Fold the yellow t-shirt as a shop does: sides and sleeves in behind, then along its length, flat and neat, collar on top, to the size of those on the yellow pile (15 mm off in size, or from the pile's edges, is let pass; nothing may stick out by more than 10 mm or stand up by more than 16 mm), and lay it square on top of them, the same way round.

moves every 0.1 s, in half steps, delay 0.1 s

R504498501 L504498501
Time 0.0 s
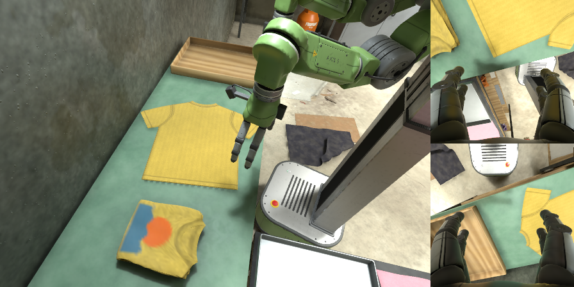C550 R557616443500600500451500413126t518426647i518574647m482574647r482426647e631569459 L532616351500600500548500587126t518574647i518426647m482426647r482574647e603571377

hold
hold
R502500501
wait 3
B501502502
B503512509
B506526520
B509538529
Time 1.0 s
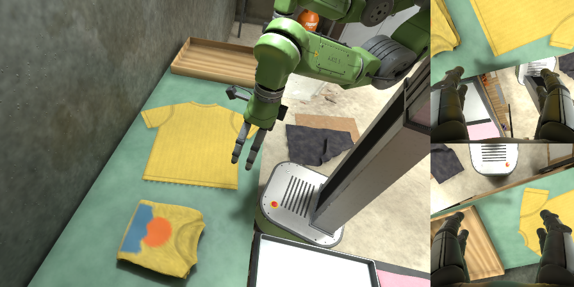C550 R556616441500600500453499412126t518426647i518574647m482574647r482426647e629569458 L532615348500600499547501588126t518574647i518426647m482426647r482574647e602571375

B511542533
B510540531
B507531524
B503515512
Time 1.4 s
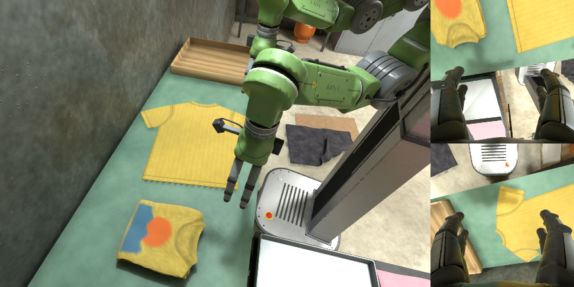C550 R540616417501600501461501408126t518426647i518574647m482574647r482426647e614569444 L525617323500600501539499592126t518574647i518426647m482426647r482574647e594571359

L515488514
B500499500
B500501501
B501503502
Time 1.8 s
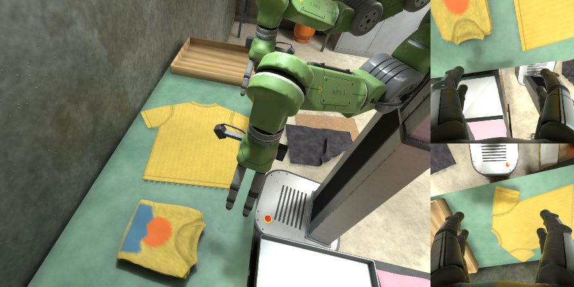C550 R541616417500600500462500408126t518426647i518574647m482574647r482426647e612569441 L527615322499600500538501593126t518574647i518426647m482426647r482574647e594571355

B501504503
B502506504
B502507505
B502507505
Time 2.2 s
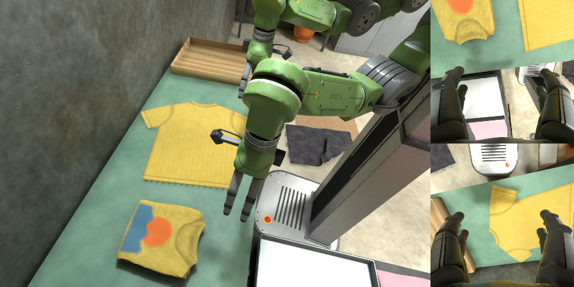C550 R538616413500600500463500407126t518426647i518574647m482574647r482426647e610569439 L525616318500600500537500593126t518574647i518426647m482426647r482574647e592571353

B502507506
B502508506
B502509507
B502509507
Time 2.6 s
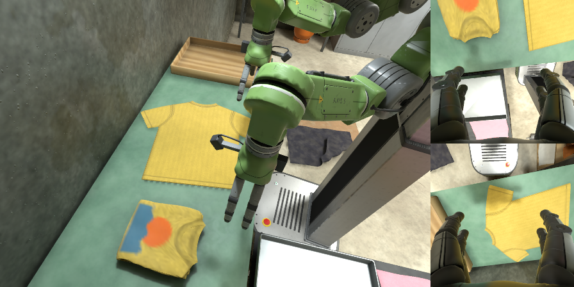C550 R537616409500600500464500407126t518426647i518574647m482574647r482426647e608569436 L525616314500600500536500593126t518574647i518426647m482426647r482574647e591571350

B503510508
B503510508
B503511508
B503511508
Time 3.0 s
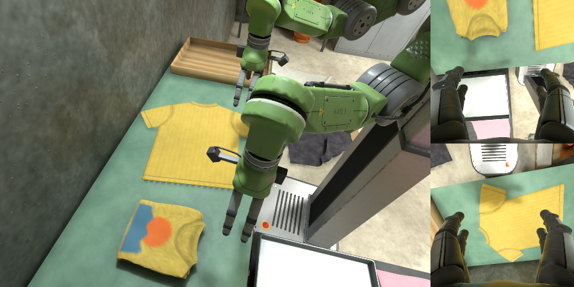C550 R533616403500600500467500406126t518426647i518574647m482574647r482426647e604569432 L524616308500600500533500594126t518574647i518426647m482426647r482574647e589571346

B503511509
B503511509
B503511509
B503511508
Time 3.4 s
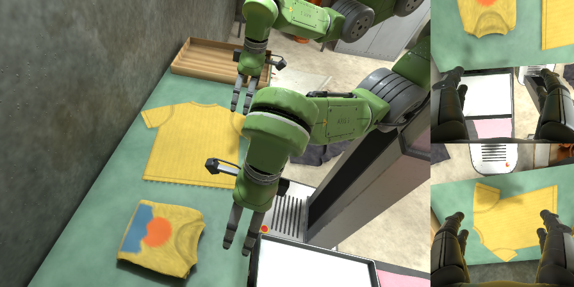C550 R531616397500600500469500405126t518426647i518574647m482574647r482426647e600569428 L523616301500600500531500595126t518574647i518426647m482426647r482574647e588571341

B502511508
B502511508
B503510508
B503509508
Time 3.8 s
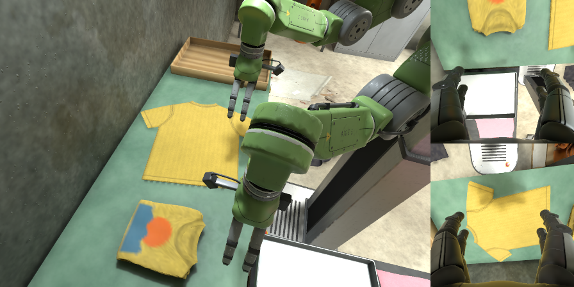C550 R528616391500600500471500404126t518426647i518574647m482574647r482426647e597569423 L523616295500600500529500596126t518574647i518426647m482426647r482574647e586571336

B503509508
B502509507
B502509506
B502508506
